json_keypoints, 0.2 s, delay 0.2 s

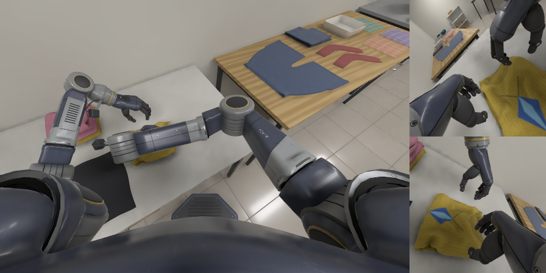R 360 217 900, 0 0 -100, 100 3 0, 44, tips 15 18 124, 21 76 125, 4 76 125, -13 77 122, -28 79 109. L 492 303 899, 1 0 -100, -30 96 0, 44, tips 15 -17 125, 21 -76 125, 4 -77 125, -13 -77 121, -28 -79 109. Base. Head 0 60. Camera 100 3 1414, 50 0 -87, 0 -100 0
{"right": {"points": [360.0, 216.3, 1020.3, 328.2, 215.9, 900.3, 391.8, 217.6, 900.4], "thumb": [14.8, 17.5, 124.3], "index": [21.1, 76.1, 125.2], "middle": [3.9, 76.2, 125.1], "ring": [-12.6, 76.9, 122.0], "little": [-27.6, 78.8, 109.1]}, "left": {"points": [491.1, 303.2, 1019.3, 482.3, 334.0, 899.3, 501.2, 272.7, 899.3], "thumb": [15.0, -17.1, 124.6], "index": [20.6, -75.7, 125.3], "middle": [4.3, -76.7, 124.9], "ring": [-12.8, -76.7, 121.4], "little": [-28.0, -78.6, 109.3]}, "base": [0.0, 0.0, 0.000], "head": [-0.002, 1.048]}

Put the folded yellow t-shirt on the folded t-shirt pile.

{"right": {"points": [377.9, 154.9, 1031.2, 346.4, 159.2, 911.2, 409.3, 149.8, 911.2], "thumb": [14.7, 17.7, 124.3], "index": [21.2, 76.3, 125.3], "middle": [4.0, 76.6, 125.5], "ring": [-12.6, 77.1, 122.1], "little": [-27.4, 78.5, 109.3]}, "left": {"points": [523.2, 257.6, 1031.4, 519.1, 289.2, 911.3, 529.4, 226.0, 911.4], "thumb": [14.9, -17.2, 124.6], "index": [20.5, -75.7, 125.3], "middle": [4.1, -77.5, 125.0], "ring": [-13.0, -76.6, 121.3], "little": [-27.9, -78.7, 109.3]}, "base": [0.1, -0.1, 0.000], "head": [0.000, 1.046]}
